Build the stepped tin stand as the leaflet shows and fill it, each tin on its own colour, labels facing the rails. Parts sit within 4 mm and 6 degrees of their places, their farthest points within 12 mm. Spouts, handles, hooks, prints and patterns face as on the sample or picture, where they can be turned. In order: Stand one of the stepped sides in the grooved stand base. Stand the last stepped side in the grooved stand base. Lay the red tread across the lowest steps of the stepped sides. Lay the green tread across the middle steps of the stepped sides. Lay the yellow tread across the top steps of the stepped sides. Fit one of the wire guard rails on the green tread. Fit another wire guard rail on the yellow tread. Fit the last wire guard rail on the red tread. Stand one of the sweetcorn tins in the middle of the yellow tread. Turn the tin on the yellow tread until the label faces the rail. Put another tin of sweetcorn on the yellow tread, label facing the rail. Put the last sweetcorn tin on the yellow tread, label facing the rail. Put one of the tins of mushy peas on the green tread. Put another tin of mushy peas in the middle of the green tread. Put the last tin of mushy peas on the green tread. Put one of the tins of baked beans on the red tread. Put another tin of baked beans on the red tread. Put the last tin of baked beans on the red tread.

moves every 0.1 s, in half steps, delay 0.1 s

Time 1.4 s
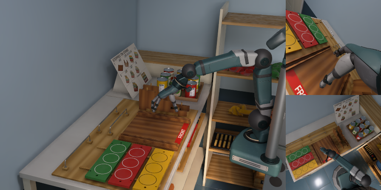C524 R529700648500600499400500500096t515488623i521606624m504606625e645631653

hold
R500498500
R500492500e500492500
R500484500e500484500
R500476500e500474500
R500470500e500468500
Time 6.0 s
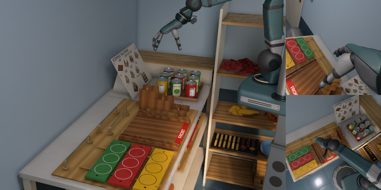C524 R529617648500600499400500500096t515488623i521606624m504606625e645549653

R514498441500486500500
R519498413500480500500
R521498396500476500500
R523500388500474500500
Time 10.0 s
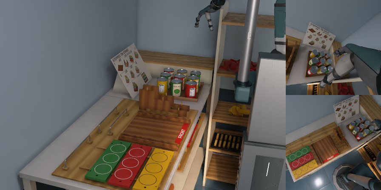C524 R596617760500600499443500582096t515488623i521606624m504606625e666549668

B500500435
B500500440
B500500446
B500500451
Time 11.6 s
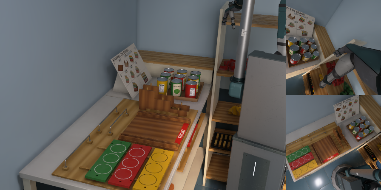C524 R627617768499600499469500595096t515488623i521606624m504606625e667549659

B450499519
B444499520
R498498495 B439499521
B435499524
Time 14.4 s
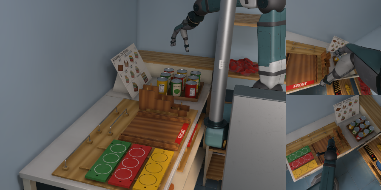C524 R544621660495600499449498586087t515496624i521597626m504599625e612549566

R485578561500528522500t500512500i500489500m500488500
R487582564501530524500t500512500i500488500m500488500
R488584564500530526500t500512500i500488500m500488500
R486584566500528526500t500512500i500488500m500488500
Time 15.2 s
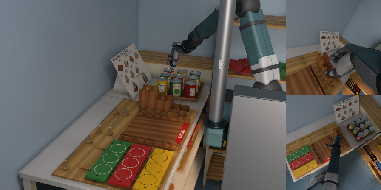C524 R536656687461592507490489599037t515521625i521573625m504574625e598560593

R486584566499526528500t500503499i500496499m500497499
R488584566500526530500t500501500i500499500m500499500
R488586566500526530500t500505500i500497500m500498500
R486586566500524532500t500508499i500495500m500497500
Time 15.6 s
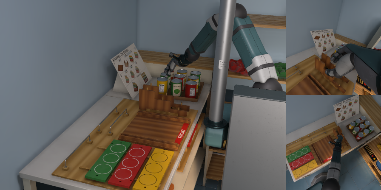C524 R532673701445582514511490599033t515522624i521570625m504571625e591573609

R487586564500522532500t500499500i500501500m500501500
R488586564498522532500t500497500m500501500
R489582563498522532500
R490570554499518528500
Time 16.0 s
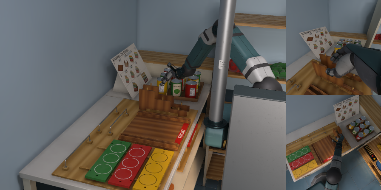C524 R529690714431569523528497596033t515523624i521571625m504571625e586592622

R494552541500512522500
R497528523
R501508509500502504500
hold
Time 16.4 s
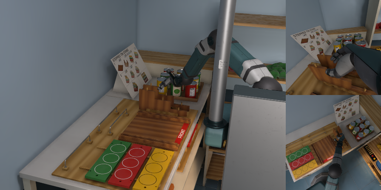C524 R527697720426562527534500594034t515522624i521571625m504571625e584601626

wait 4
R502500501
hold
R502500501500500500500
hold
hold
R503520497
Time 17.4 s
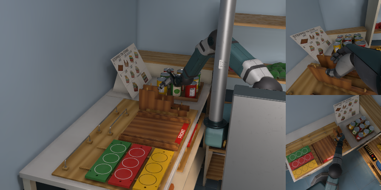C524 R528697720426562527534500594034t515522624i521571625m504571625e584601626

R506542496
R503560499
R494566504
R488570504
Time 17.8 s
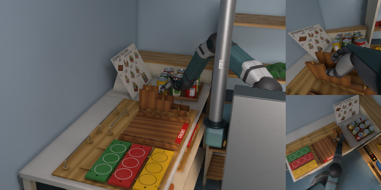C524 R528706720426562527534500594034t515522624i521571625m504571625e583610629

R488566504
R490554504501500503500
R492540503
R497522501
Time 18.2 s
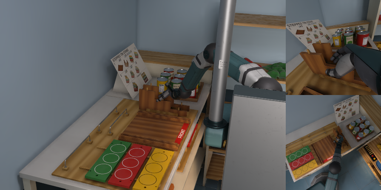C524 R525719721425561527534500594034t515522624i521571625m504571625e581621630

hold
hold
Rt500505500i500495500m500495500
hold
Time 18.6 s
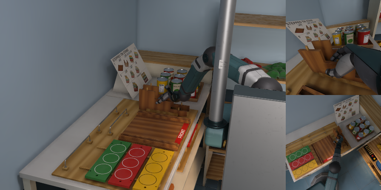C524 R525721721425561527534500594032t515523624i521570625m504570625e581622631

R500500500i500495500m500495500
Rt500504500i500495500m500495500
Ri500495500m500495500
Rt500504500i500495500m500495500
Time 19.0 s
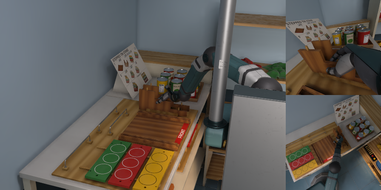C524 R525721721425561527534500594019t515529624i521563625m504563625e581622631

Rt500504500i500495500m500495500
Rt500504500i500495500m500495500
Rt500504500i500495500m500495500
Rt500504500i500495500m500495500
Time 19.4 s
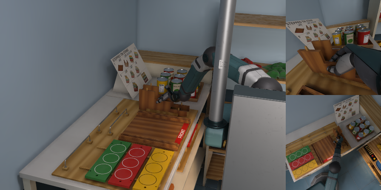C524 R525721721425561527534500594010t515533624i521558626m504558626e581622631

Rt500501500i500499500m500499500
Rt500507498i500496498m500498499
Rt501514495i499492496m500496497
Rt501517494i499490496m500494497
hold
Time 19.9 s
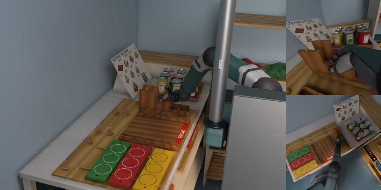C524 R525721721425561527534500594007t515534624i521556625m504557625e581622631

Rt502516494i500489496m500494497
hold
hold
R500480496
R500462489
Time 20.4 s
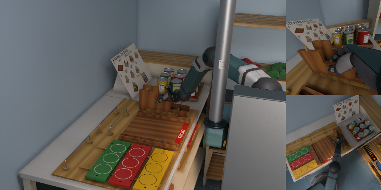C524 R525720721425561527534500594007t515534624i522556625m504557625e581621630

R501452470500498500500
R505456452500496500500
R504462448
R503474456
